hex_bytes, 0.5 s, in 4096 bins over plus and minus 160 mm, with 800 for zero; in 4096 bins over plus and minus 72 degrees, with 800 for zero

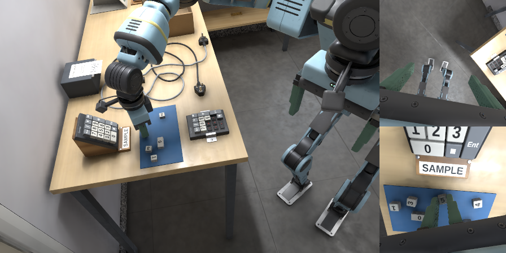R -208 637 524, 0 100 0, -43 0 90, 17. L 198 392 309, 0 100 0, -68 0 73, 110. Base. Camera 663, -8 77 64, 99 10 0

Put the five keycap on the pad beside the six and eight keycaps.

7B37DC73D800800806FFF800800800800800800000800800800
